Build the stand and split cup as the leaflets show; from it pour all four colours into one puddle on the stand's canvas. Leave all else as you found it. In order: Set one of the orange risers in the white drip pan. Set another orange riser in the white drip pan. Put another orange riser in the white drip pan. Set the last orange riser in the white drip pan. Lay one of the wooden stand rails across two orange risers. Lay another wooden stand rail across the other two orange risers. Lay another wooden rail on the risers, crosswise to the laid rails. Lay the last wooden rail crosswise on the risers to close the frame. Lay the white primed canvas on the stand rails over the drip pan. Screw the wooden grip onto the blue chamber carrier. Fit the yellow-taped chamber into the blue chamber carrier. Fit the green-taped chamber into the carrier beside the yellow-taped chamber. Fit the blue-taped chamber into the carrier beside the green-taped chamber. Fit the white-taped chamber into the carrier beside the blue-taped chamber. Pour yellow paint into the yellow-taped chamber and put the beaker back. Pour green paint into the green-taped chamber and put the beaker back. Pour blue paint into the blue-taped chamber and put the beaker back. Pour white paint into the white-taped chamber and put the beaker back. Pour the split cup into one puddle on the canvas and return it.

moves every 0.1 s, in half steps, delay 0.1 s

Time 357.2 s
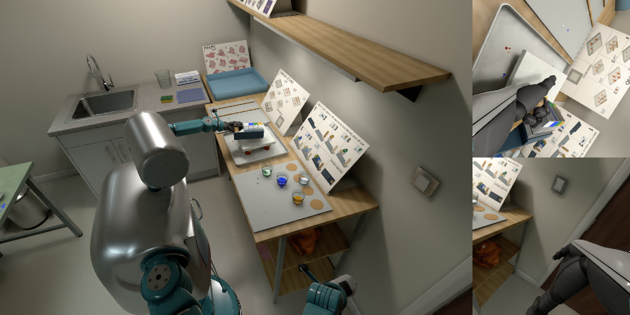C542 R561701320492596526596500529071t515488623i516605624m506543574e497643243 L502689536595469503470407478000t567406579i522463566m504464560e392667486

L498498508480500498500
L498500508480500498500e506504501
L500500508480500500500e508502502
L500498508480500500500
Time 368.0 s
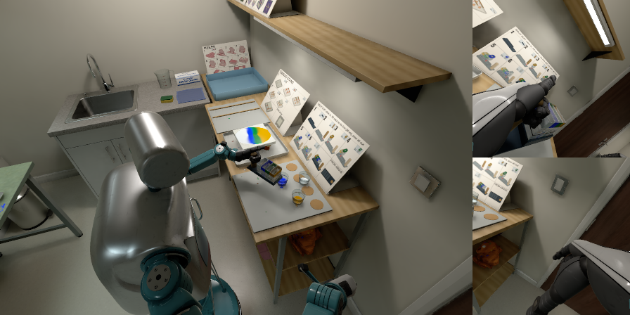C542 R561701320492596526596500529071t515488623i516605624m506543574e497642243 L515688442540497408408500460000t567406579i522463565m504465559e408709457

L522502394504532501500
L519514408502528500500
L515532426502522502500
L510558453502514500500
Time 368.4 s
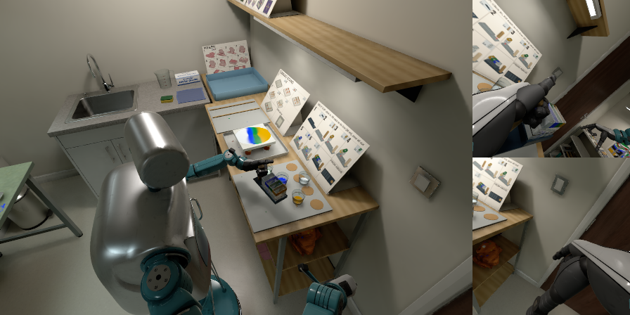C542 R561701320492596526596500529071t515488623i516605624m506543574e497642243 L519690422519499402402500481000t567406579i522463565m504465559e417711455

L505578476502508500500
L502580492
L500568498
L500550500500500500500
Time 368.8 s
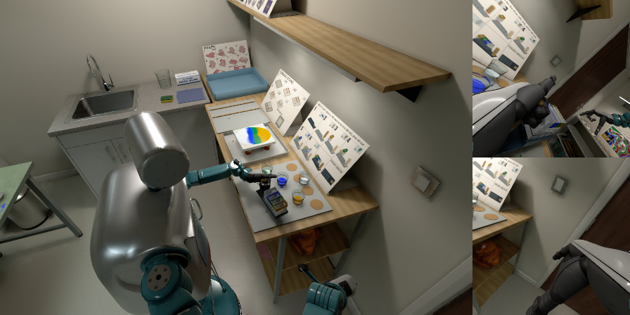C542 R561701320492596526596500529071t515488623i516605624m506543574e497642243 L519705417514500401401500486000t567406579i522463565m504465559e418714449

L500534500
L500522500
L500516500
hold
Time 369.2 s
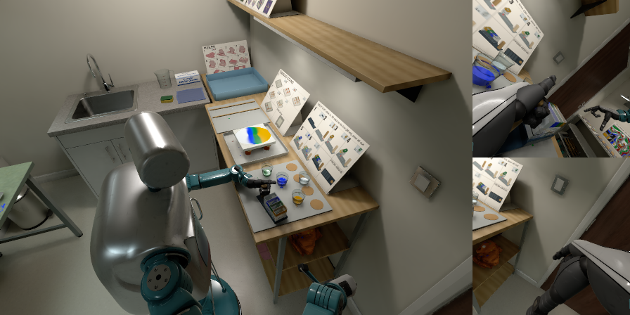C542 R561701320492596526596500529071t515488623i516605624m506543574e497642243 L519712417514499401401500486000t567406579i522463565m504465559e418715447

L500506498
hold
hold
hold
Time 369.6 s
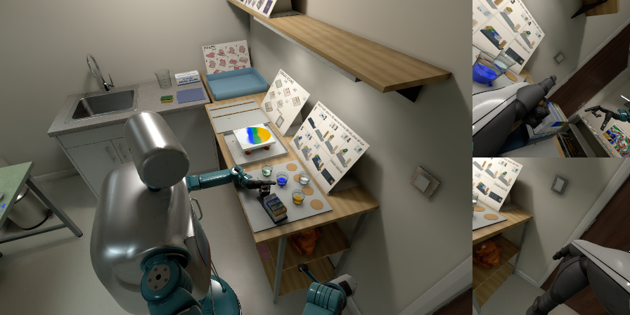C542 R561701320492596526596500529071t515488623i516605624m506543574e497642243 L519713417514499401401500486000t567406579i522463565m504465560e418715446

L500500500500500500500
hold
hold
hold
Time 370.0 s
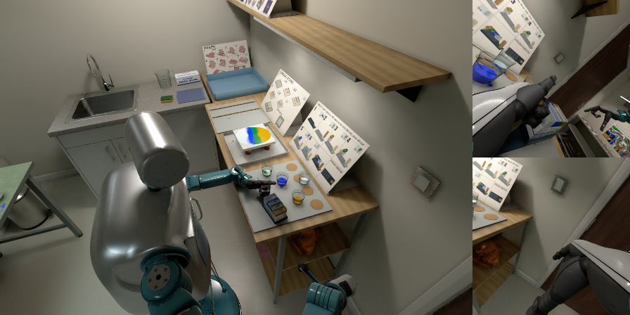C542 R561701320492596526596500529071t515488623i516605624m506543574e497642243 L519713417514499401401500486000t567406579i522463565m504465559e418715446

hold
L500500500500500500500
hold
hold
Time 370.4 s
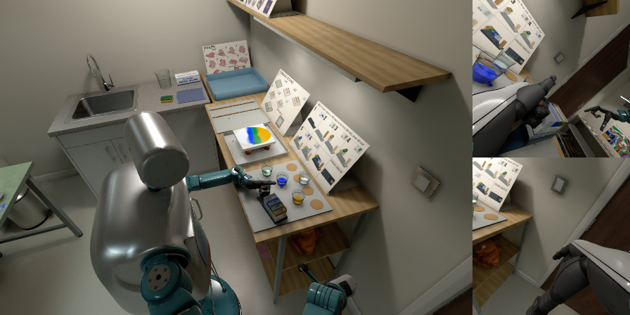C542 R561701320492596526596500529071t515488623i516605624m506543574e497642243 L519713417514498401401500486000t567406579i522463565m504465559e418715446

hold
L500502500502500500500t499499501i500498495m501498496
L498502500504500501500i500494513m501496516
L498502500504502501500t497499501i500475533m500478540
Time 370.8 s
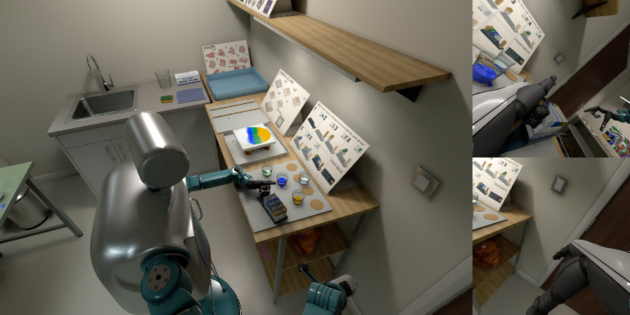C542 R561701320492596526596500529071t515488623i516605624m506543574e497642243 L519713417514499401401500486000t570407580i522463565m505465560e418715446

L498502500t495497500i501459537m500457548
L496502499500502502500t495497500i501463524m499452535
L496500501500504500500i501479510m500456515
L493498505500504500500t498499500i501491502m501468503
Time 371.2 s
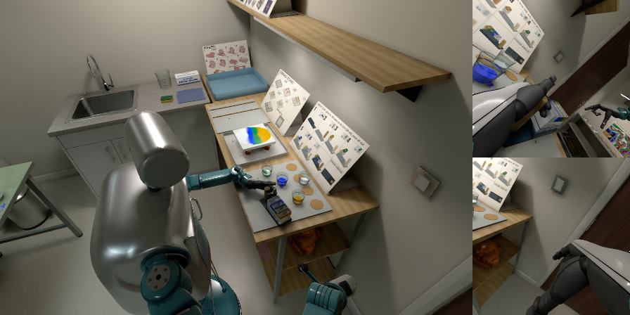C542 R561701320492596526596500529071t515488623i516605624m506543574e497642243 L519713417513500401401500487000t565405580i522425603m505423610e418715447

L493498507500506500500m501482500
L491500506500508500500m500496500
L488500508500508500500t501501500m500503500
L485500511500508500500m500513500
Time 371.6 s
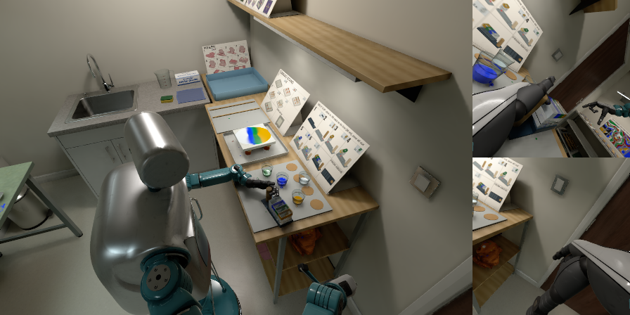C542 R561701320492596526596500529071t515488623i516605624m506543574e497642243 L517713418508500400400500492000t564404580i523420605m505401612e419714449

L485500511500510500500m500513499
L487500512498510500500m500510499
L487500512500510500500
L487500512500508500500m500502500
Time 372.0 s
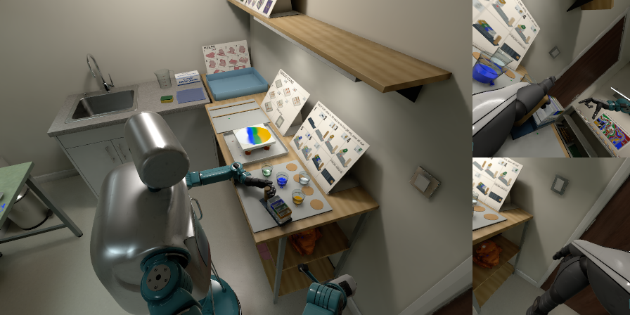C542 R561701320492596526596500529071t515488623i516605624m506543574e497642243 L514713420501500400400500499000t565405580i523419605m505415611e419713451

L489500512500508500500
L492500511500508500500
L492500509500506500500
L493500507500506500500
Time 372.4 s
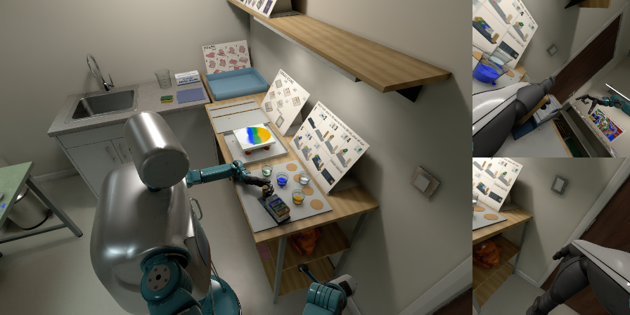C542 R561701320492596526596500529071t515488623i516605624m506543574e497642243 L511713423496500400400500504000t565405580i523419605m505416611e420712453

L494500507
L497500504500502500500
hold
L500500498i500501500
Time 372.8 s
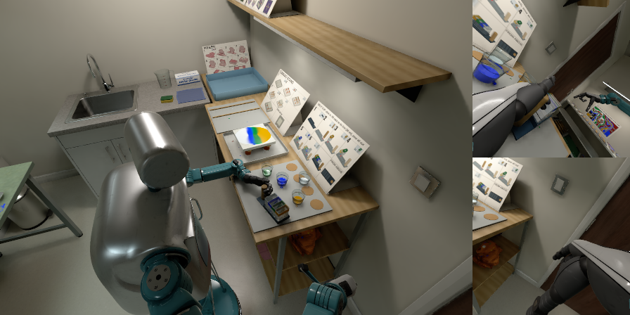C542 R561701320492596526596500529071t515488623i516605624m506543574e497642243 L510713424493500400400500507000t565405580i523419605m505416611e421711454

L501500496
hold
hold
hold
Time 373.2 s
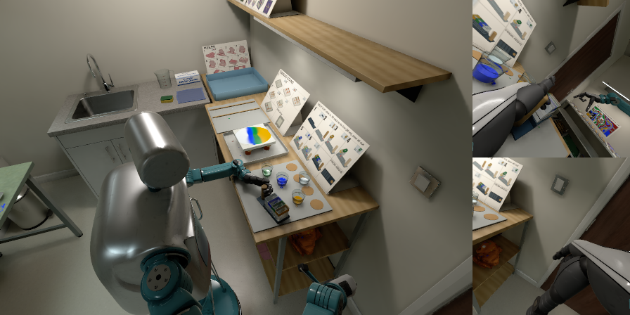C542 R561701320492596526596500529071t515488623i516605624m506543574e497642243 L510713423493500400400500507000t565405580i523420605m505416611e421711454

L500482500
L500462500
L500444500
L500436500
